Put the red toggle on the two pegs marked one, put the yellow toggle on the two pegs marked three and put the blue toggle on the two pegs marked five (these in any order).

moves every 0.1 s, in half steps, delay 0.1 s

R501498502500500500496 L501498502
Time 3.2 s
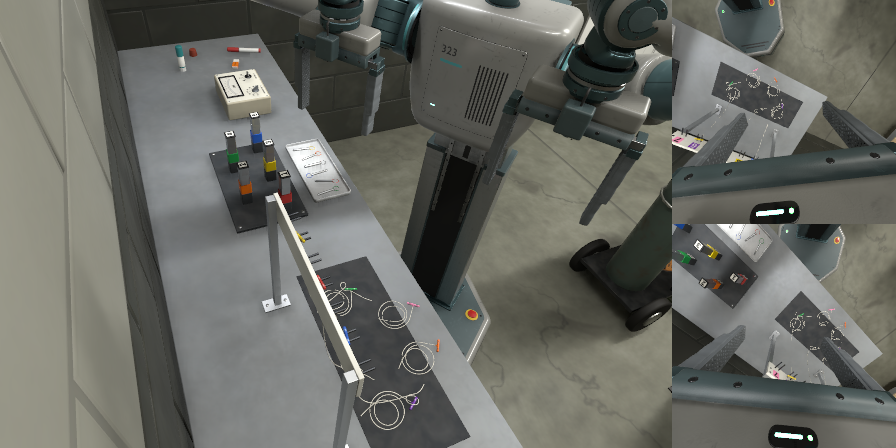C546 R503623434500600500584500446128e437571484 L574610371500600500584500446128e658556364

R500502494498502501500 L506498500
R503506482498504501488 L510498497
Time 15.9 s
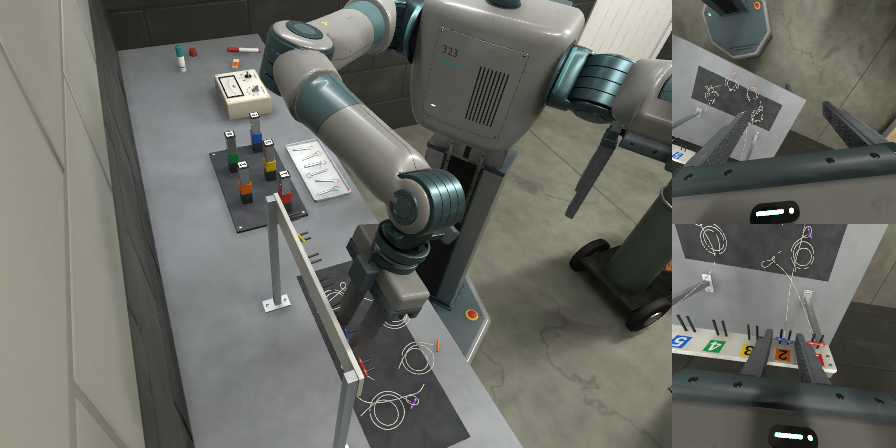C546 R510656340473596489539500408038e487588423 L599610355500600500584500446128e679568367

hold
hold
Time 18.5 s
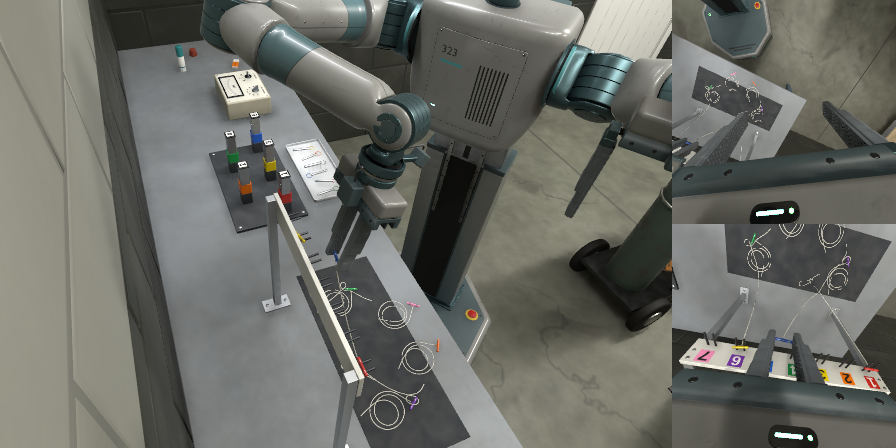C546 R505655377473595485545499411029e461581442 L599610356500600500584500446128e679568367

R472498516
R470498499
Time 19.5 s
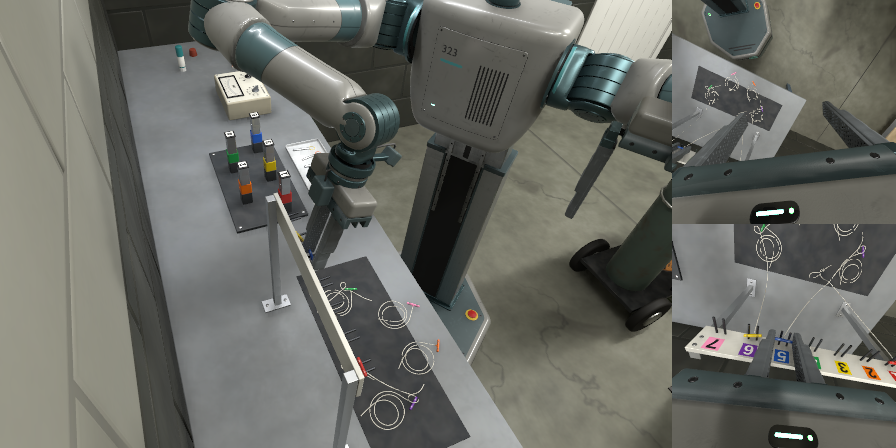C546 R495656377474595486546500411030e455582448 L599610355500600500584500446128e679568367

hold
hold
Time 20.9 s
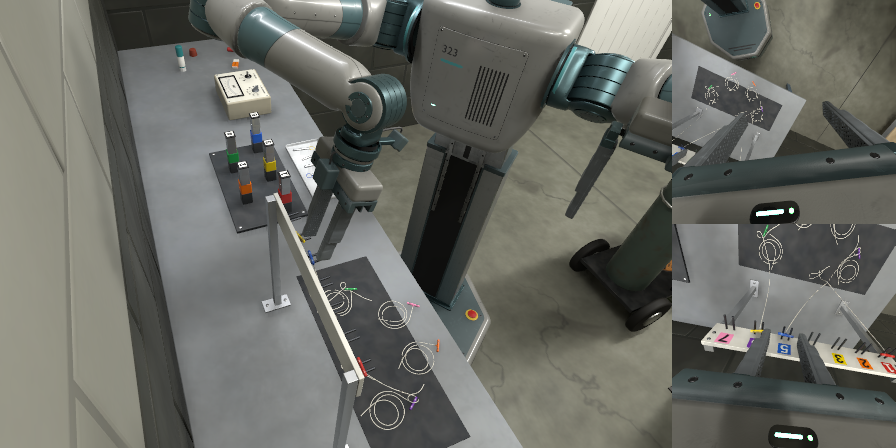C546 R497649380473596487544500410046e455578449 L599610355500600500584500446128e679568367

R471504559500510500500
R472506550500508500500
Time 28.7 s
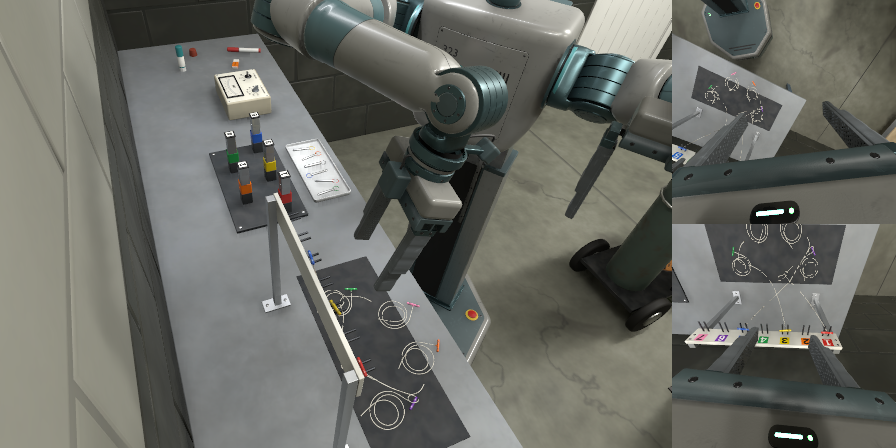C546 R517632357471595492527500404086e484570430 L599610355500600500584500446128e679568367

hold
hold
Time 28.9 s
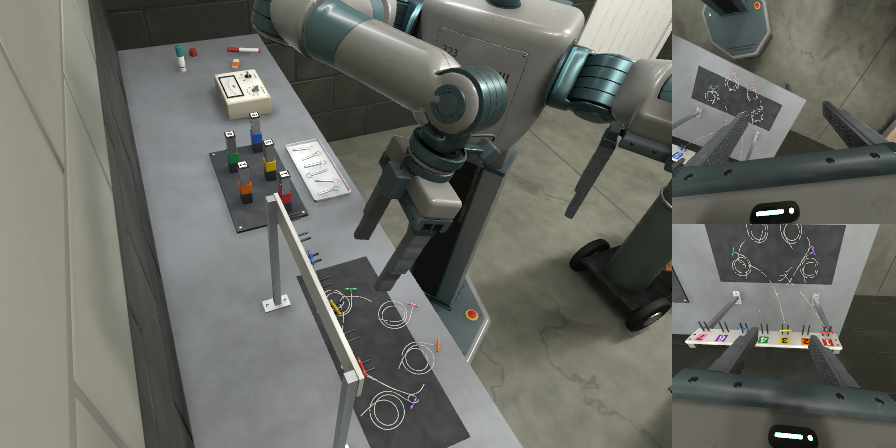C546 R517631357471596492527500404086e484570430 L599610355500600500584500446128e679568367

hold
hold
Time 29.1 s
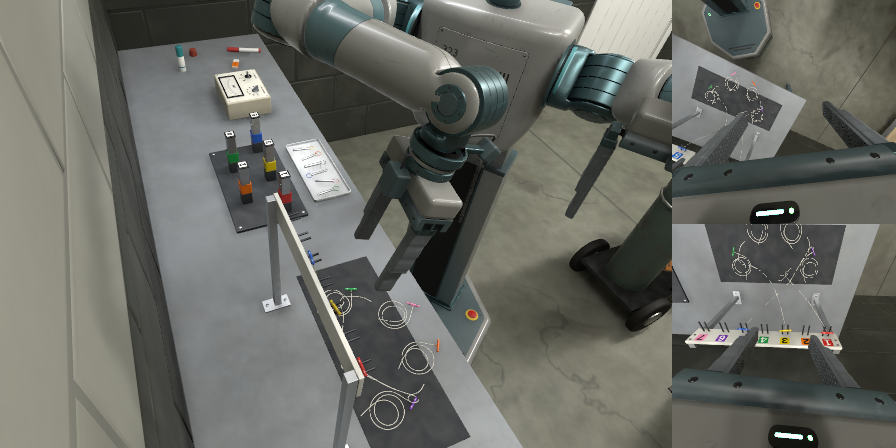C546 R517631357471596492527500404086e484570430 L599610355500600500584500446128e679568367

hold
hold
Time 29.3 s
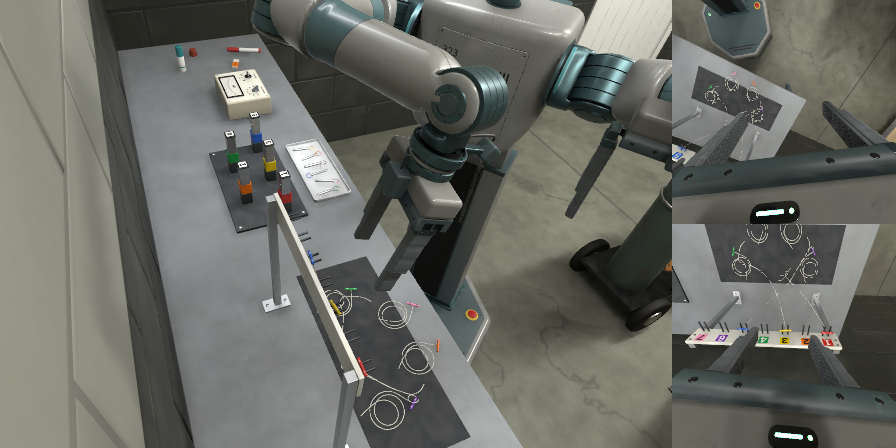C546 R517631357471596492527500404086e484570430 L599610355500600500584500446128e679568367

done
